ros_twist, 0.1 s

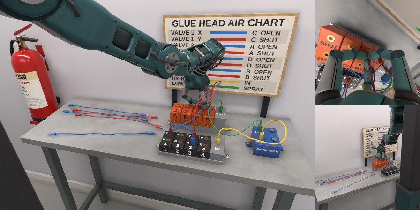R 600 -176 92, 14 -11 -98, 8 -99 12, 7, tips 0 -11 136, 10 6 136, -11 6 136. Base. Camera -189 -326 534, 80 35 -48, 37 -93 -5

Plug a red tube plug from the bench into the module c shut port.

twist: {linear: {x: 0.000, y: 0.000, z: 0.000}, angular: {x: 0.00, y: 0.00, z: 0.00}}
gripper: {position: 0.000}
thumb: {thumb_x: 0.000, thumb_y: 0.000, thumb_z: 0.000}
index: {index_x: 0.000, index_y: 0.000, index_z: 0.000}
middle: {middle_x: 0.000, middle_y: 0.000, middle_z: 0.000}
cmd_vel: {linear: {x: 0.000, y: 0.000}, angular: {z: 0.00}}
